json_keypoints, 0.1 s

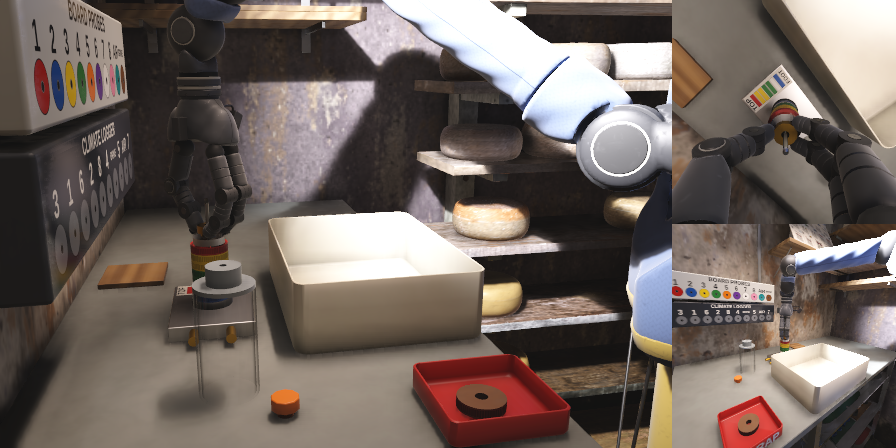R 527 -732 1010, 0 0 -100, 0 100 0, 19, tips 0 -22 177, 15 20 178, -15 19 177. Base. Camera 1162 -108 1222, -82 -52 -24, -53 85 -1
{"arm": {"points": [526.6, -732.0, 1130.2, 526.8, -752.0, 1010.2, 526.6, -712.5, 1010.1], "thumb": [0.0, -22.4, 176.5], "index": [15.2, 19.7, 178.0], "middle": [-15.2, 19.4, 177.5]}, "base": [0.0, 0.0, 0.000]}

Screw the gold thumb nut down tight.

{"arm": {"points": [526.6, -730.8, 1131.3, 520.2, -742.5, 1011.4, 530.8, -720.1, 1011.2], "thumb": [0.0, -10.2, 172.2], "index": [15.2, 10.5, 174.9], "middle": [-15.2, 12.3, 175.3]}}
